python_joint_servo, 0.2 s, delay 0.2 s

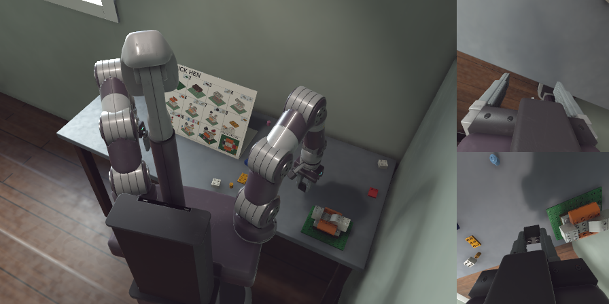R joints 26 15 34 112 0 19 1, 339 -323 118, 0 0 -100, -45 -89 0, 30. L joints 27 29 25 100 0 25 -27, 393 359 99, 0 0 -100, 0 -100 0, 94. Torso joints 670. Base. Camera -538 -251 1252, 64 15 -75, 24 -97 0
right.servo_j([0.449, 0.259, 0.592, 1.946, -0.002, 0.338, 0.022])
right.gripper.move(0.030)
left.servo_j([0.475, 0.512, 0.444, 1.751, 0.002, 0.436, -0.476])
left.gripper.move(0.094)
torso.move(0.670)
base.move(0.000, 0.000, 0.000)

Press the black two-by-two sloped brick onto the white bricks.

right.servo_j([0.506, 0.214, 0.583, 1.980, -0.004, 0.360, 0.276])
right.gripper.move(0.021)
